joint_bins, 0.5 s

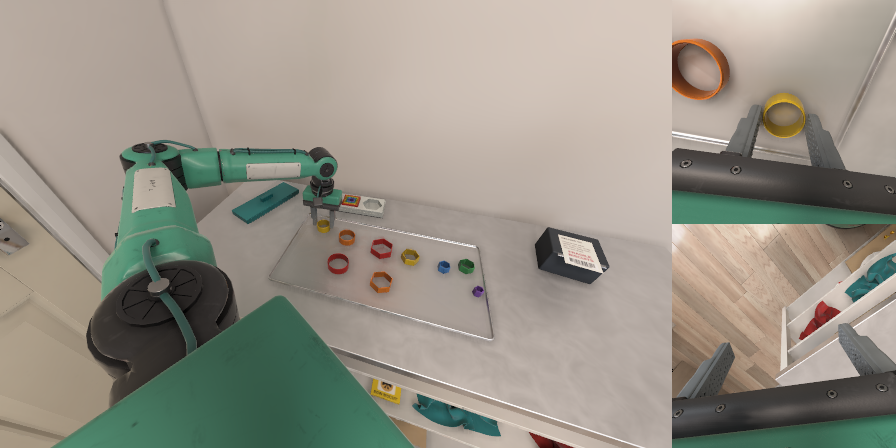R joints 144 80 -124 117 -73 104 -144, 430 -444 266, 0 0 -100, 0 100 0, 110. L joints 82 83 -92 102 87 -81 52, 490 546 31, -1 0 -100, -55 84 1, 46. Torso joints 555. Base. Head 48 41. Camera 110 63 555, 51 56 -65, 74 -67 0

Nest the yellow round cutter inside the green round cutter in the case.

128 128 128 128 128 128 128 255 133 130 134 130 131 117 127 91 128 128 128 128 128 128
